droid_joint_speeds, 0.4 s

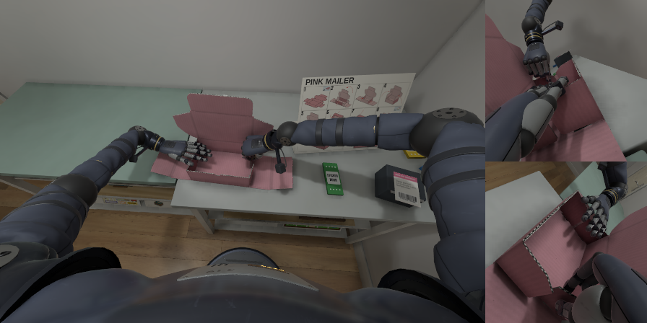R joints 79 26 -114 90 83 -23 -28, 513 -7 852, 23 -1 -97, 2 100 0, 0, tips 15 39 124, 16 56 125, 6 45 62, -10 43 56, -22 42 51. L joints 39 37 -49 46 122 -87 -102, 487 239 812, -18 -45 -87, -1 89 -46, 29, tips 57 -103 75, 26 -141 100, 4 -153 102, -18 -145 97, -40 -123 84. Torso joints 761. Base. Head 4 58. Camera 115 3 1458, 53 3 -85, 6 -100 0

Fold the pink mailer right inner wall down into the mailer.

[0.00, 0.00, 0.00, 0.00, 0.00, 0.00, 0.00, 0.91, 0.000, -0.020, 0.000, -0.002, 0.019, 0.000, 0.000, -0.003, 0.014, 0.000, -0.004, 0.012, -0.001, -0.003, 0.008, 0.00, 0.00, 0.00, -0.01, 0.00, 0.00, 0.00, 0.69, 0.001, 0.000, -0.004, 0.000, 0.000, 0.000, 0.000, 0.000, 0.000, 0.000, 0.000, 0.000, 0.000, 0.000, 0.003, 0.000, 0.000, 0.000, 0.000, 0.00, 0.00]
